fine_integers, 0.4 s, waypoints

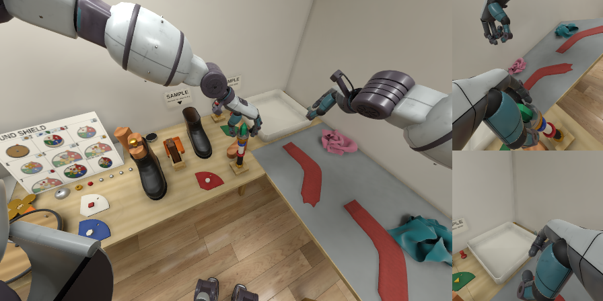R 702 -209 1119, 25 43 -87, 89 -45 4, 18, tips 24 31 133, 25 85 135, 9 55 93. L 618 38 1038, 1 2 -100, -37 93 1, 57, tips 21 -19 153, 34 -97 155, 9 -96 155. Base. Camera 147 16 1504, 61 12 -78, 20 -98 0
70237,-20929,111937,-23969,-14983,-6614,1849,2395,3089,13295,2534,8497,13501,852,5458,9294,61788,3828,103829,-5854,30754,232,5727,2122,-1878,15307,3404,-9660,15474,934,-9630,15464,0,0,0

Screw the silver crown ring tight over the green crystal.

70207,-21002,111947,-23969,-14981,-6622,1861,2402,3095,13296,2511,8497,13492,854,5443,9225,61764,3817,103939,-12880,28584,232,5715,2102,-1881,15308,3406,-9640,15472,932,-9602,15467,-9,-19,-1
